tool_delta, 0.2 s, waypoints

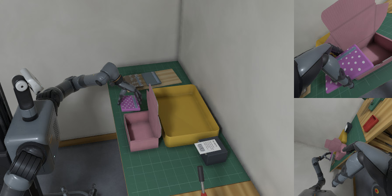R -276 977 718, -21 -16 96, 92 29 25, 96, tips 17 -13 122, 29 106 123, 6 107 125, -18 107 121. L -104 1003 1316, -2 98 -17, -98 -5 -17, 96, tips 17 13 122, 29 -108 123, 6 -107 124, -18 -106 121. Base. Camera 1912, 0 59 80, 100 0 0

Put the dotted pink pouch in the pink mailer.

R500500500t500500500i500500500m500500500r500500500 L552494517503503499493t500491502i499513504m500502500r500504501 B500500500
